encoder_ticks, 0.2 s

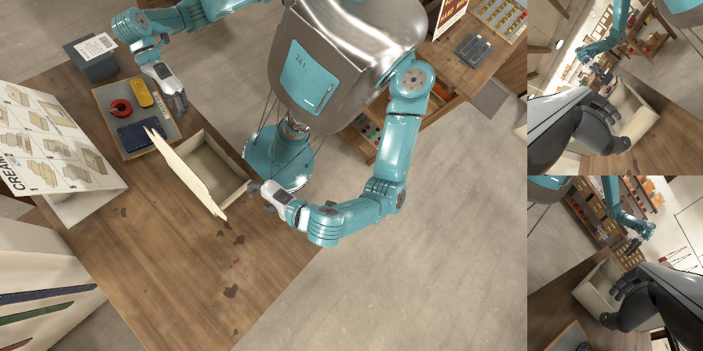R joints 52 34 -24 90 90 -89 -61, 515 -181 141, 17 22 -96, -4 97 22, 34, tips 15 22 124, 21 72 125, 4 71 125. L joints 53 38 -27 90 93 -86 -62, 516 187 142, 17 -23 -96, 4 97 -22, 34, tips 16 -23 124, 21 -71 126, 4 -71 125. Torso joints 324. Base. Camera 716 245 822, -35 -14 -93, -71 68 16
2645,2439,1780,3072,3075,1036,1354,34,15,22,124,21,72,125,4,71,125,2657,2475,1745,3070,3111,1070,1346,34,16,-23,124,21,-71,126,4,-71,125,324,0,0,2048

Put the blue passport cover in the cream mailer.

2633,2447,1783,3093,3058,1054,1392,34,15,22,124,21,72,125,5,72,125,2657,2476,1746,3072,3112,1070,1348,34,15,-23,124,21,-71,126,4,-72,125,324,0,0,2048
